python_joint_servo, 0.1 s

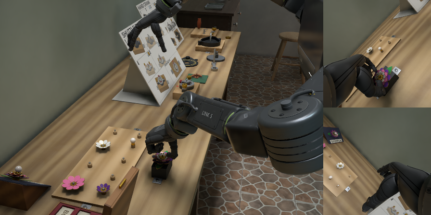R joints 119 26 -111 100 77 -67 78, 566 -56 270, 0 0 -100, 100 0 0, 81, tips 13 -10 103, 18 89 104, 3 90 105, -11 90 102, -24 88 86. L joints 74 60 -98 118 44 -45 56, 487 172 52, -2 -8 -100, -93 37 -1, 15, tips 14 -20 90, 14 -58 91, 5 -37 57, -8 -34 51, -18 -34 47. Torso joints 706. Base. Camera 375 938 582, 13 -88 -45, -99 -15 1
right.servo_j([2.070, 0.462, -1.946, 1.750, 1.346, -1.168, 1.359])
right.gripper.move(0.081)
right.move_thumb(0.013, -0.010, 0.103)
right.move_index(0.018, 0.089, 0.104)
right.move_middle(0.003, 0.090, 0.105)
right.move_ring(-0.011, 0.090, 0.102)
right.move_little(-0.024, 0.088, 0.086)
left.servo_j([1.296, 1.045, -1.717, 2.052, 0.762, -0.789, 0.973])
left.gripper.move(0.015)
left.move_thumb(0.014, -0.020, 0.090)
left.move_index(0.014, -0.058, 0.091)
left.move_middle(0.005, -0.037, 0.057)
left.move_ring(-0.008, -0.034, 0.051)
left.move_little(-0.018, -0.034, 0.047)
torso.move(0.706)
base.move(0.000, 0.000, 0.000)

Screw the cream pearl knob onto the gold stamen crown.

left.servo_j([1.334, 1.043, -1.701, 2.067, 0.817, -0.824, 0.953])
left.move_thumb(0.013, -0.020, 0.090)
left.move_index(0.014, -0.059, 0.091)
left.move_middle(0.005, -0.037, 0.060)
left.move_ring(-0.008, -0.033, 0.053)
left.move_little(-0.018, -0.034, 0.048)
